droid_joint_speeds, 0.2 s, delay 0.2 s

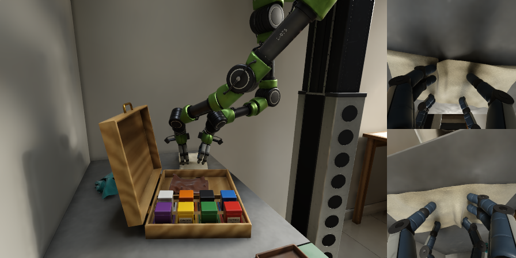R joints -25 -13 94 -40 -84 -55, 411 -157 20, 31 7 -95, -4 100 7, 58, tips 0 -38 145, 12 37 147, -12 37 147. L joints -36 35 32 -138 56 -72, 491 -160 19, -14 4 -99, 1 -100 -4, 57, tips 0 37 145, 12 -37 147, -12 -37 147. Torso joints 758. Base. Camera 530 827 399, -8 -97 -22, -100 9 0

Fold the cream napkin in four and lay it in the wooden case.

[-0.02, 0.01, -0.02, -0.01, -0.04, 0.05, 0.63, 0.000, 0.043, -0.006, 0.000, -0.031, -0.003, 0.000, -0.033, -0.005, 0.01, -0.10, 0.18, 0.00, 0.03, 0.01, 0.64, 0.000, -0.035, -0.009, 0.000, 0.025, -0.005, 0.000, 0.030, -0.006, 0.000, 0.000, 0.000, 0.00]
